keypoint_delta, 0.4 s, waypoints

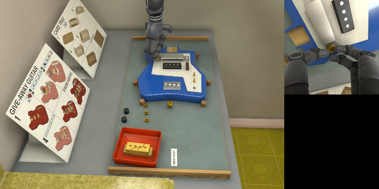R 30 827 1206, 1 100 -1, -50 0 -87, 7, tips 0 -19 160, 15 17 161, -15 3 158. Base. Camera 911, -3 67 74, 100 5 0

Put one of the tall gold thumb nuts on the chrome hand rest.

R503501503506500483494500518t500507496i500491496m500501500 B500500500
